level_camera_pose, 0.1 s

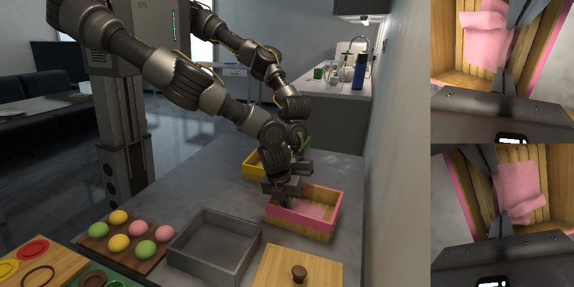R 218 508 711, 29 95 12, 83 -19 -52, 3. L 266 507 788, 9 97 -22, -84 19 51, 2. Base. Camera 548, 0 38 93, 100 1 0
R555627428529595512583481448003 L566627447509597478416519551002 B500500500

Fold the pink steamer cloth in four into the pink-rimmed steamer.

R554628428529595512584481448005 L566628447508597479416518551004
